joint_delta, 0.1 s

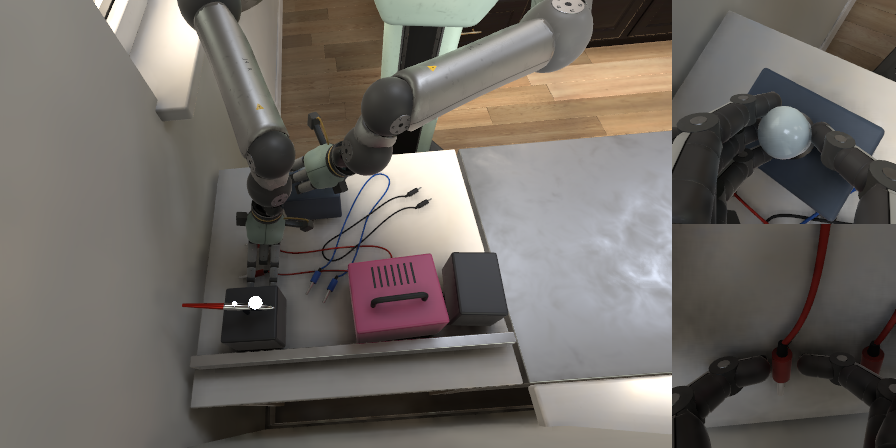R joints 97 30 -118 71 -74 -2 120, 648 -328 762, 10 -27 -96, 98 22 4, 19, tips 0 -19 129, 23 103 129, 0 17 130, -23 103 129. L joints 90 -9 -89 51 -68 33 102, 523 -232 884, -31 -56 -77, -63 73 -27, 31, tips 0 29 144, 23 -11 146, 0 -20 147, -23 -13 146. Torso joints 622. Base. Camera 940 -75 1470, -46 -12 -88, -15 99 -6

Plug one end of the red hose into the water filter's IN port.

R500500500500500500500493t500503500i500499501m500495500r500500500 L499502501502501500500485t500488497i500506498m500510497r500508497 B500500500
